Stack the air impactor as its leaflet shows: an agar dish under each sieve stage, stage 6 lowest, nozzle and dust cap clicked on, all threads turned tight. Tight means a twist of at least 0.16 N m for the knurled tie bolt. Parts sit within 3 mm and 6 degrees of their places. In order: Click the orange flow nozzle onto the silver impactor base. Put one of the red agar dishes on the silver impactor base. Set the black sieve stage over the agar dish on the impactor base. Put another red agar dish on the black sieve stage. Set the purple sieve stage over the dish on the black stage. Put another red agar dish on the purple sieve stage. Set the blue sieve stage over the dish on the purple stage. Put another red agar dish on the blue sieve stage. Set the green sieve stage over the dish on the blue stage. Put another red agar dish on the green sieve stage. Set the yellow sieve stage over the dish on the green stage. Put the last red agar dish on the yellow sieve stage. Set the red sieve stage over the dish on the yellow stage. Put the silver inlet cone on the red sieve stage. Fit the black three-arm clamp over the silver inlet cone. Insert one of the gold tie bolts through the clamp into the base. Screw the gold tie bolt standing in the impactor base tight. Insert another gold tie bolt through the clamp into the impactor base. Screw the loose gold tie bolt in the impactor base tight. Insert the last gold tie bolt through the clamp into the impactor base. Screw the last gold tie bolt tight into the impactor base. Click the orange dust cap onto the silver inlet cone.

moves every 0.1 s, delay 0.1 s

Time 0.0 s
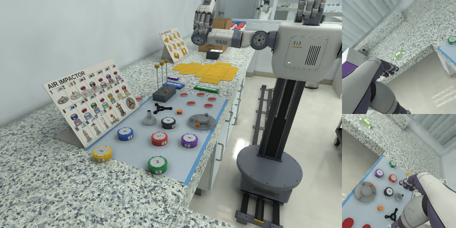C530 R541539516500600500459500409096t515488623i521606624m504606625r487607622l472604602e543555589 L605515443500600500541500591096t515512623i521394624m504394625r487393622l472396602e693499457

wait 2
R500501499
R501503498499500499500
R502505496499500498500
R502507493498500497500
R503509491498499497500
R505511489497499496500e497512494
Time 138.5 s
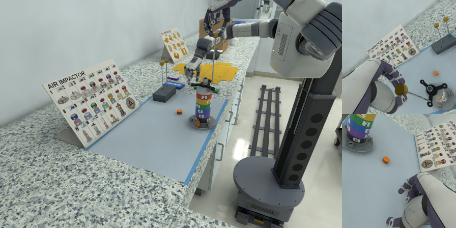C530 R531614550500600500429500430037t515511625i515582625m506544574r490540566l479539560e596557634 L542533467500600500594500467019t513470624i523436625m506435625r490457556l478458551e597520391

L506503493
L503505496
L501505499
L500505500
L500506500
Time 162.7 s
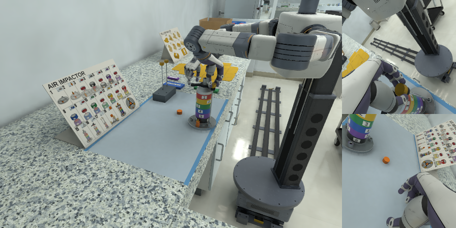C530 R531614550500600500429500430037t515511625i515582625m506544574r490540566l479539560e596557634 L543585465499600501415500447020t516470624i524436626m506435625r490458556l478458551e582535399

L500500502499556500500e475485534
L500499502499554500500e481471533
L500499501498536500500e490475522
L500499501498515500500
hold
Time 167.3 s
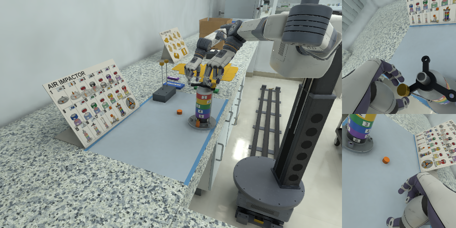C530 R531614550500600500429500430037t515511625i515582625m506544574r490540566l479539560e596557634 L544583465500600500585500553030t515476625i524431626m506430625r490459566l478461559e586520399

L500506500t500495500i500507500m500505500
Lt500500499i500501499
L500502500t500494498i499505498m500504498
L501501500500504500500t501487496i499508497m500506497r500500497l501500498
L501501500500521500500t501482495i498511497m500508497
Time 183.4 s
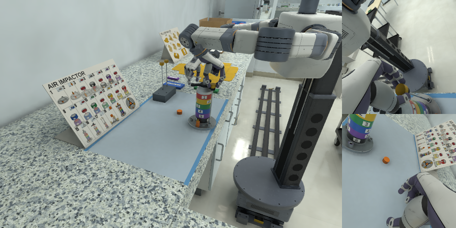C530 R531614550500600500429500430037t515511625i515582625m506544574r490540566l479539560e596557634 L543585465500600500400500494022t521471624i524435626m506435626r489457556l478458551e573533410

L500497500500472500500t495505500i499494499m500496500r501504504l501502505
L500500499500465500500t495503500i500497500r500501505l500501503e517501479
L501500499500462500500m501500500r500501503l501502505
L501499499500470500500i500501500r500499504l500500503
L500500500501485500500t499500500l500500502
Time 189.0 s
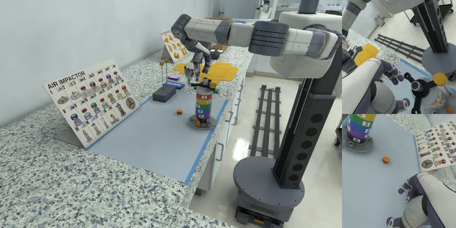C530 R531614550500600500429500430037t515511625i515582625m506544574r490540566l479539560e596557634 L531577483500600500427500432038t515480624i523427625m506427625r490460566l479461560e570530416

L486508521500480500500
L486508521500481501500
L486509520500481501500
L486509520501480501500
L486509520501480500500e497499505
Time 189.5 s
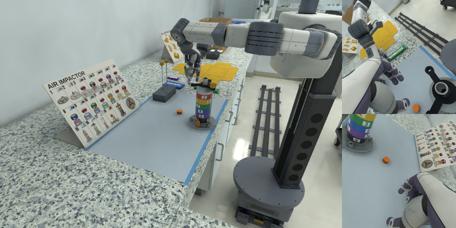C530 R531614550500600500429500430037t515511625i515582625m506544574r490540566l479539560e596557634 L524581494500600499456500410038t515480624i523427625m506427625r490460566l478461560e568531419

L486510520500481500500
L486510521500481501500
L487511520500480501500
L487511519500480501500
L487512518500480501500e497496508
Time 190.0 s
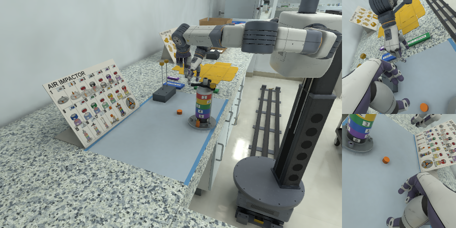C530 R531614550500600500429500430037t515511625i515582625m506544574r490540566l479539560e596557634 L517587505501600500491500400038t515480624i523427625m506427625r490460566l478461560e567531423

L488511517501481501500e497493509
L490511516500481500500
L491510514500480500500
L492509512500480501500
L494509509500481501500
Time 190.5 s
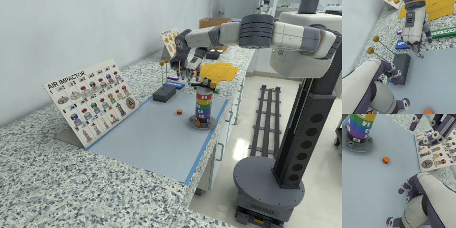C530 R531614550500600500429500430037t515511625i515582625m506544574r490540566l479539560e596557634 L511593514501600500527500404038t515480624i523427625m506427625r490460566l478461560e565527428

L496508507500481501500e500481511
L497507505500484500500e501480512
L498506503500489500500e501484510
L499504501500494500500
hold
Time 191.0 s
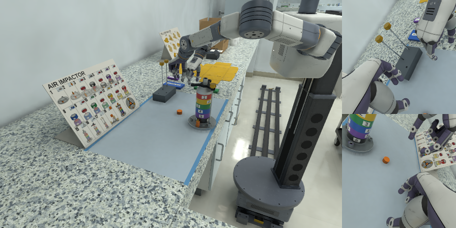C530 R531614550500600500429500430037t515511625i515582625m506544574r490540566l479539560e596557634 L509597517500600500552499414038t515480624i523427625m506427625r490460566l478461560e565519433

hold
hold
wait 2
L500501501
L499501501
hold
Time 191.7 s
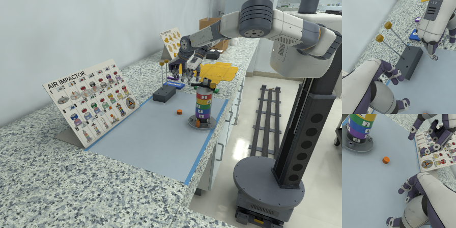C530 R531614550500600500429500430037t515511625i515582625m506544574r490540566l479539560e596557634 L509597517500600500552500415038t515480624i523427625m506427625r490460566l478461560e565518434

hold
hold
B500500495
B500500481
B500500463
B500499450
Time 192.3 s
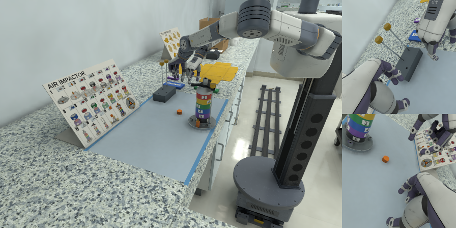C530 R532614553500600500428500431037t515511625i515582625m506544574r490540566l479539560e598557636 L509597520500600500550500413038t515480624i523427625m506427625r490460566l478461560e563519436

B500499448
B499500457
B500500475
L500499497
hold
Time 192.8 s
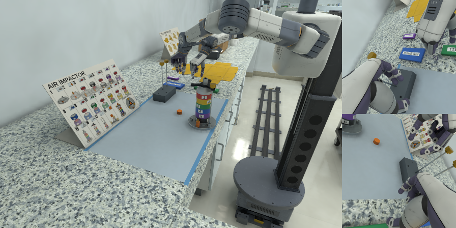C530 R541614574500600499417499444037t515511625i515582625m506544574r490540566l479539560e619557645 L513597546500600499536499407038t515480624i523427625m506427625r490460566l478461560e552519453

hold
hold
hold
hold
hold
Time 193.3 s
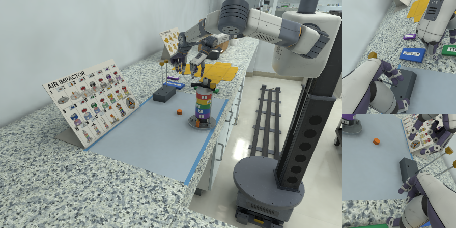C530 R540614573500600500418500443037t515511625i515582625m506544574r490540566l479539560e618557645 L512597545500600500536500407038t515480624i523427625m506427625r490460566l478461560e552519453

hold
L499493500500498500500
L498485501500496500500
L494477503500494500500
L488473506500492500500
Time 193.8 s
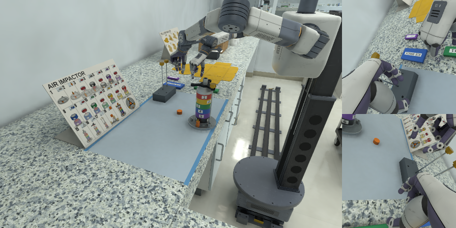C530 R540614573500600500418500443037t515511625i515582625m506544574r490540566l479539560e618557645 L512594545500600500539500408038t515480624i523427625m506427625r490460566l478461560e553517453

L478472510500490500500e503487516
L469475514500490500500e500494524
L463481516500491500500e497503529
L460488517500491500500e495512532
L463494516500491501500e494519530
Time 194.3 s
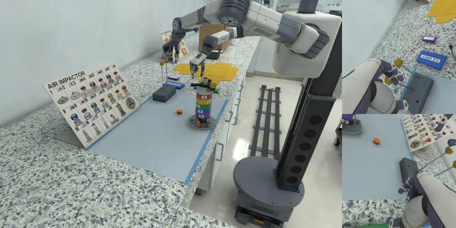C530 R540614573500600500418500443037t515511625i515582625m506544574r490540566l479539560e618557645 L499581551501600500553500415038t515480624i523427625m506427625r490460566l478461560e554513463

L470500514500491501500e495520527
L477504510500492501500
L485505506500494501500
L492503503
hold
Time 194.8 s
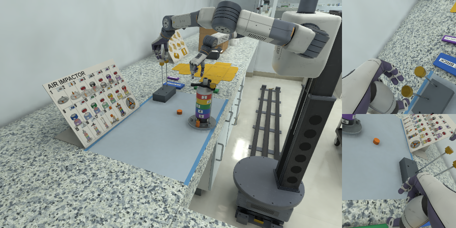C530 R540614573500600500418500443037t515511625i515582625m506544574r490540566l479539560e618557645 L485580558500600500565500424038t515480624i523427625m506427625r490460566l478461560e552521476

L500500500
hold
L500501500
L500507500
L500513500
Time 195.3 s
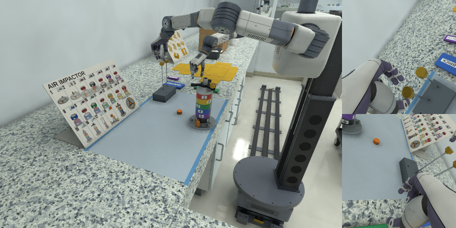C530 R540614573500600500418500443037t515511625i515582625m506544574r490540566l479539560e618557645 L484581558500600500565500424038t515480624i523427625m506427625r490460566l478461560e552522477

L500515500
L500512500
L500509500
L500506500
hold
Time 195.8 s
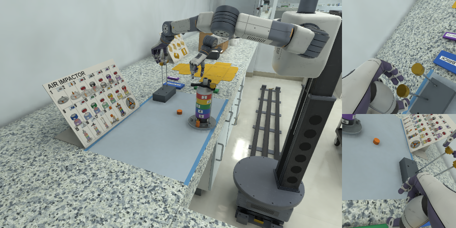C530 R540614573500600500418500443037t515511625i515582625m506544574r490540566l479539560e618557645 L484587558500600500565500424038t515480624i523427625m506427625r490460566l478461560e551525477

hold
hold
Lt500488500i500511500m500512500
hold
Lt500498500i500501500m500502500
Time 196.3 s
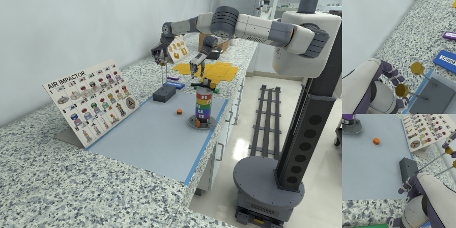C530 R540614573500600500418500443037t515511625i515582625m506544574r490540566l479539560e618557645 L484588558500600500565500424027t515474625i524433626m506433626r490460566l478461560e551525477

Lt501489497i499504499m500504498r500500499l500499498
Lt502478493i499509497m500509496r500500497l501500497
Lt503473490i498514496m500514494l501499497
L500495500r500500497l501499497
L500486500t502474490i498515495m499514494r500500497
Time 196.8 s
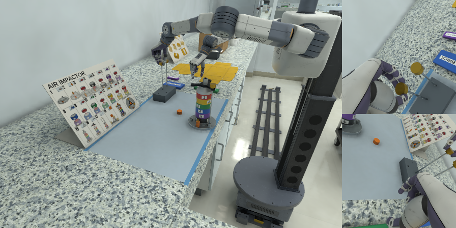C530 R540614573500600500418500443037t515511625i515582625m506544574r490540566l479539560e618557645 L484588558500600500565500424020t516469624i524435625m506436625r490460563l479460557e551525477

L500474500l500500498
L501464500r500500497l500500498e504482502
L506459494l500500498e506475493
L514458484500502500500e506471478
L521461474500503500500m501513495r500499498l500499498e508470464
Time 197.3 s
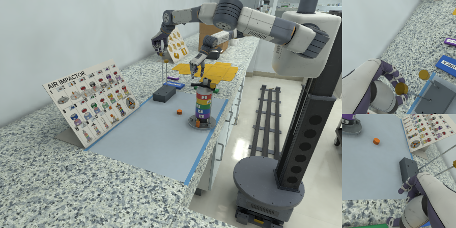C530 R540614574500600499418500443037t515511625i515582625m506544574r490540566l479539560e618557645 L486572556500600500565500424019t515469624i524435625m505436625r490460559l479460553e553518475

L526465468500504499500e510473457
L529469465500505499500e513475454
L531472464500506500500r500499499l500499499
L532474463500506500500
L532475463500506499500
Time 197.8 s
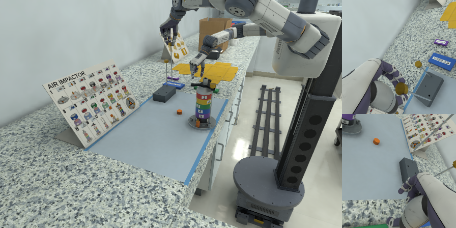C530 R540614573500600499418500443037t515511625i515582625m506544574r490540566l479539560e619557645 L500555539499600500558501419019t515469624i524435625m507436625r490459557l478458551e558504453

L531476462499505499500t503474490m499513494r499499499e520490457
L532477462499505499500e522492458
L532478462500506499500e523496458
L533480462500506499500e523501459
L533481461500505499500e524504460
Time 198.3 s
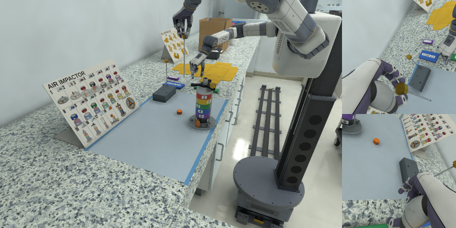C530 R540614573500600499418500443037t515511625i515582625m506544574r490540566l479539560e619557645 L516543518500600500550501413019t515469624i524435625m506436625r489458556l478458551e569499429

L533481461500505499500e525506462
L533482461499506499500e526509464
L533484461499506499500e525512466
L531487463500505499500e524515468
L528490466500505500500e522516472
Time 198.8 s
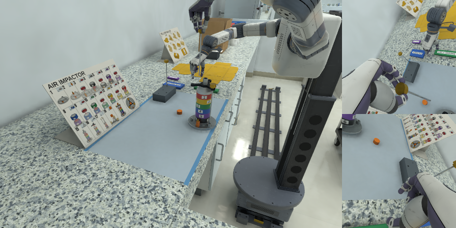C530 R540614573500600499418500443037t515511625i515582625m506544574r490540566l479539560e619557645 L533534498500600500542500409019t515469624i524435625m506436625r489458556l478458551e582503408

L522497473499505499500e517515479
L515503481499504499500
L508505489500503499500
L503503496
hold
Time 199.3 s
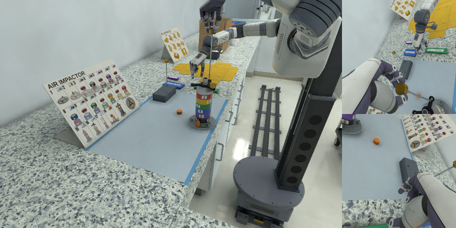C530 R540614573500600500418500443037t515511625i515582625m506544574r490540566l479539560e619557645 L542533487500600501535501406019t515469624i524435625m506436625r489458556l478458551e590511398

hold
hold
L502500501
L504501503500500501500
L504502504
L504503504501500502500
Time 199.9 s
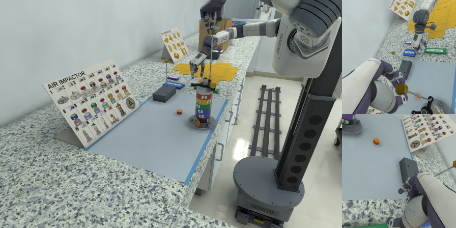C530 R540614573500600500418500443037t515511625i515582625m506544574r490540566l479539560e619557645 L543534487500600500535500406019t515469624i524435625m506436625r489458556l478458551e590511397

L502504502
L501505500
L500506500
L500505500t504474490i497515495r500499500
L500504500
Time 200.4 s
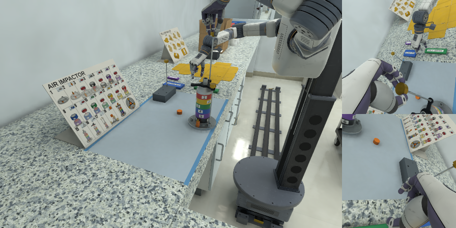C530 R540614573500600500418500443037t515511625i515582625m506544574r490540566l479539560e618557645 L544536488498600501535502406019t515469624i524435625m506436625r489458556l478458551e590512397

L500503500
L500502500
hold
hold
hold
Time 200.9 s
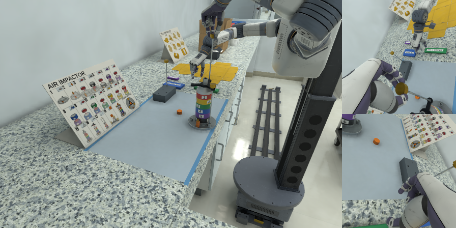C530 R540614573500600500418500443037t515511625i515582625m506544574r490540566l479539560e618557645 L543538488498600501535502406019t516469624i524435625m506436625r490457556l478458551e590513396

L500508500
L500518500
L500529500500500499500e502509495
L500535500e502510495
L501540500e501514494
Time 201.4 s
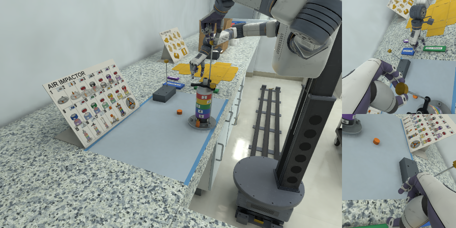C530 R540614573500600500418500443037t515511625i515582625m506544574r490540566l479539560e619557645 L543547488499600501535501406019t516469624i524435625m506436625r490457556l478458551e590516395

L501543500e501515494
L501544500
L501543500
L501539500
L501536500
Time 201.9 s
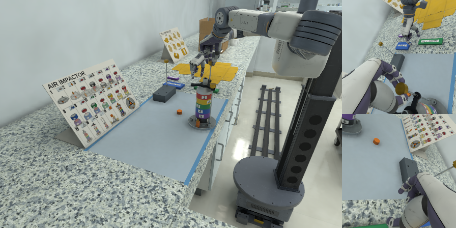C530 R540614573500600500418500443037t515511625i515582625m506544574r490540566l479539560e619557645 L544570488499600501535501406019t516470624i524435625m506436625r490457556l478458551e590523393

L500527500
L500520500
L500510500
L501503500
hold
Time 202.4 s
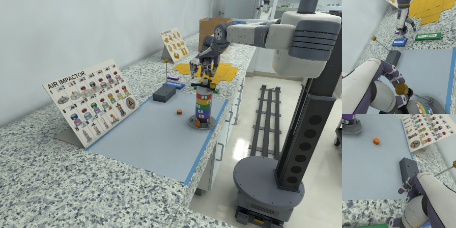C530 R540614573500600500418500443037t515511625i515582625m506544574r490540566l479539560e618557645 L544581488499600501535501406019t516470624i524435625m506436625r490457556l478458551e589527392

Lt503474490m500512495
L500500500
L499502500
L499505500
L499507499
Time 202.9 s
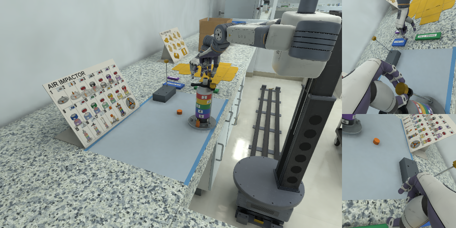C530 R540614573500600500418500443037t515511625i515582625m506544574r490540566l479539560e618557645 L544581488499600501535502406019t516470624i524435625m506436625r490457556l478458551e589527392

L500507500
L500507500
L500506500
hold
hold
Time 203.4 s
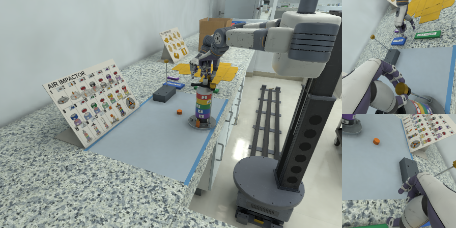C530 R540614573500600500418500443037t515511625i515582625m506544574r490540566l479539560e618557645 L544584488499600501535502406019t516470624i524435625m506436625r490457556l478458551e589528392

L500499500
L500495500
hold
hold
hold
L501498501500505500500
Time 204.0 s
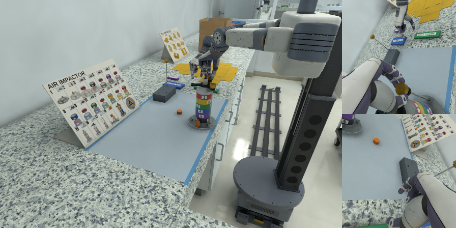C530 R540614573500600500418500443037t515511625i515582625m506544574r490540566l479539560e618557645 L544584488499600501535501406019t516470624i524435625m506436625r490457556l478458551e589528392

L501504502499512499500
L499505501498525499500e486509507
L499502501499537499500e480515510
L500501500500545499500
L500501501500550499500
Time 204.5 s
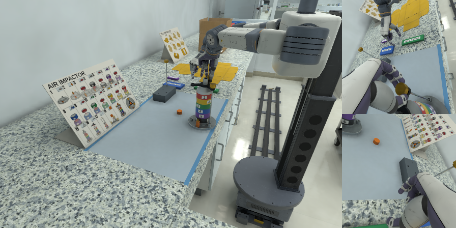C530 R540614573500600500418500443037t515511625i515582625m506544574r490540566l479539560e618557645 L543584488500600500502500400019t516470624i524435625m506436625r490457556l478458551e584531395

L500501501500552500500e467496529
L501500501500552500500
L501500500500552500500t502473490m499511496
L500501500500551500500e470497537
L500500500499551500500
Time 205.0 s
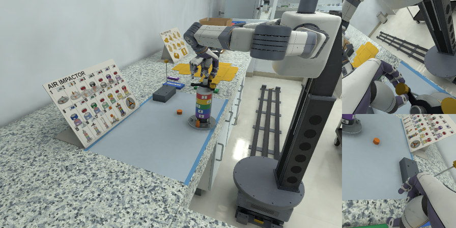C530 R540614573500600500418500443037t515511625i515582625m506544574r490540566l479539560e618557645 L543584489500600501421500438019t516470624i524435625m506437625r490457556l478458551e568531410

L501500500499551500500e476491539
L500500501499552500500
L500500501499552501500e485490532
L500500500500552501500e490478531
L500499500499551501500e496467528
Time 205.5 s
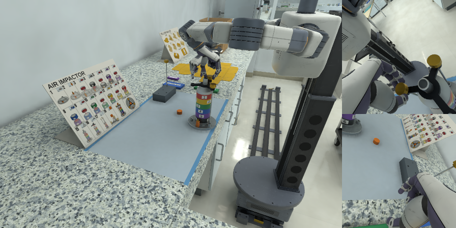C530 R540614573500600500418500443037t515511625i515582625m506544574r490540566l479539560e618557645 L543584489501600501404500527019t516470624i523435625m505437625r490457556l478458551e557528429

L500499500499537501500e499475520
L500499500499517500500
Lt501474490
hold
L500500500500500501500t501476491i498514495m500510496
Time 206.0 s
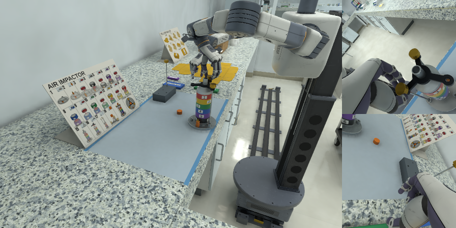C530 R540614573500600500418500443037t515511625i515582625m506544574r490540566l479539560e618557645 L544584489501600500430501571019t516470624i523435625m505437625r490457556l478458551e556519437

L500499500500499501500t501489497i499506498m500505498
L500497500500497500500t500501500i500499500m500499500
L500495500500492500500t500503500i500497500m500497500
L500492500500488500500t501504500i500496500m500496500
L500494499500475500500t500506500i500495500m500495500r500502502l500501501e504498490
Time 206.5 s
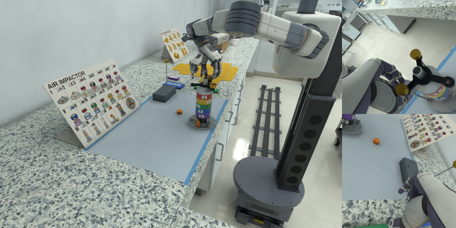C530 R540614573500600500418500443037t515511625i515582625m506544574r490540566l479539560e618557645 L544584489500600500426500567023t515472624i524433625m505434626r490457556l478458551e556519437

L499498499500459501500t500504500i500497500m501496500r500501504l501502505e507501482
L499500499500449500500i500499500m501498500r501503505l500501503
L500501499501447500500i500501500r500501506l501501505e514504469
L500500499501447500500l501501504
L501499499500447500500r500499503e523502462
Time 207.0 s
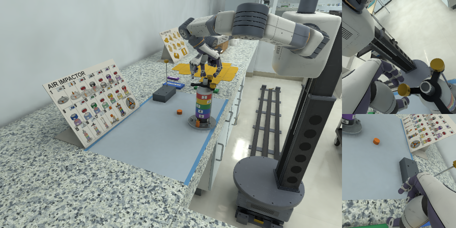C530 R540614573500600499418500443037t515511625i515582625m506544574r490540566l479539560e619557645 L543582489500600500400500501032t515477624i524429625m506430625r490460562l478460555e560520427

L501500499500447500500r500500502l500500502
L501500500501447500500r500500502l500500501
L501500499501446501500
L501500499501447501500
L501500500501448501500
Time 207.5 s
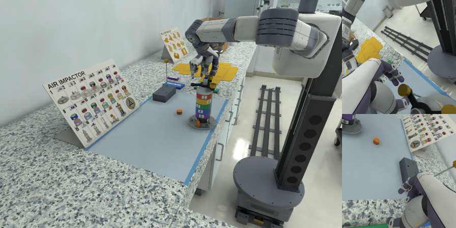C530 R540614573500600499418500443037t515511625i515582625m506544574r490540566l479539560e619557645 L543582488500600499442499418032t515477624i524430625m506430625r490460566l479461559e573523406

L501500500501450500500
L501500501500453500500e527499480
L501500501500457501500
L501499501500461501500
L501500501501462500500e507508494
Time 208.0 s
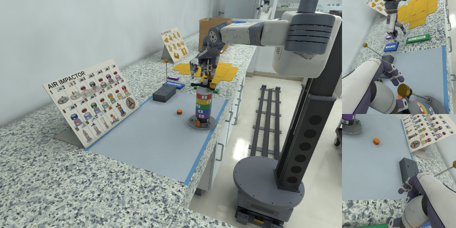C530 R540614573500600499418500443037t515511625i515582625m506544574r490540566l479539560e619557645 L544582488500600499526499404032t515477624i524430625m506430625r490460566l479461559e587524394

L500500501500461500500e499510497
L500500500500460500500
L499499500500458501500
L500500501500456500500
L500500502500453500500e470473531
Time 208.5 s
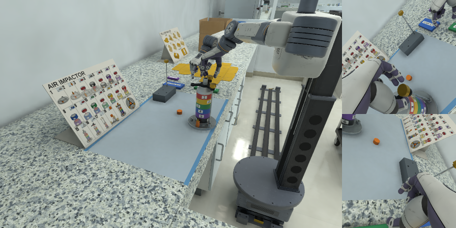C530 R540614573500600500418500443037t515511625i515582625m506544574r490540566l479539560e618557645 L544582488500600500583500445032t515477624i524430625m506430625r490460566l479461559e587525395

L500500501499449500500
L499500501499446500500e461469552
L499500501499446500500
L499500501499446500500e469479555
L500500500499446499500
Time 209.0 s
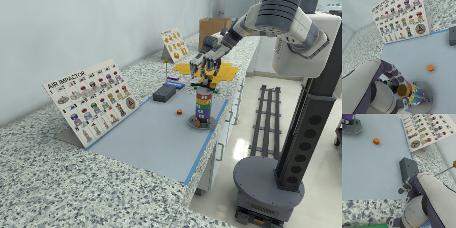C530 R540614573500600500418500443037t515511625i515582625m506544574r490540566l479539560e618557645 L544582489500600501595500532032t515477624i524430625m506430625r490460566l479461559e570512416

L500500500499459499500
L501500500499481499500
L501500499499495499500
L501500499
Lt500499500m500501500
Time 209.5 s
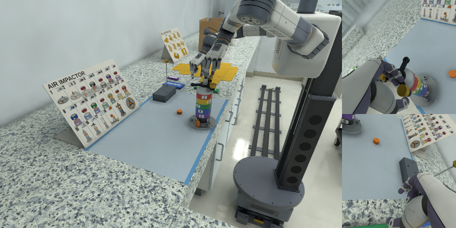C530 R540614573500600500418500443037t515511625i515582625m506544574r490540566l479539560e618557645 L544582489500600500563500578032t515477624i524430625m506430625r490460566l479461559e563508430

L500503501500501500500t500495500i500504500m500505500
L500506500500503500500m500505500
L500507499500503500500t500496500i500504500m500505500
Lt500496500i500505500m500500499
L500502500t500501500m500499500
